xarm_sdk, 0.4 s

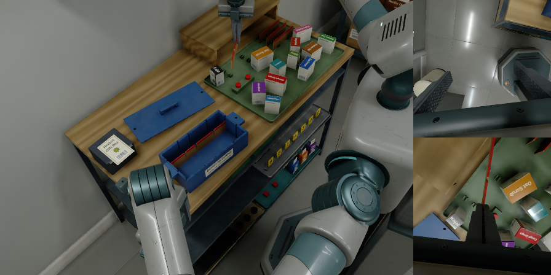R 628 -406 163, 0 -1 -100, -96 -28 0, 2. L 391 448 272, 0 0 -100, 9 -100 0, 128. Base. Camera 116 669 1087, 34 -51 -79, -88 -47 -8
right.set_servo_cartesian([628.0, -406.5, 163.4, 179.7, -0.3, -73.6])
right.set_gripper_position(12)
left.set_servo_cartesian([391.4, 448.4, 271.7, -179.9, 0.1, 4.9])
left.set_gripper_position(850)
base.move(0.0, 0.0, 0.0)

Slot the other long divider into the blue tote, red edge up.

right.set_servo_cartesian([604.0, -301.0, 163.7, 179.8, 0.4, -40.6])
right.set_gripper_position(0)
left.set_servo_cartesian([391.2, 448.5, 271.7, -179.9, 0.0, 4.9])
base.move(0.0, 0.1, 0.0)
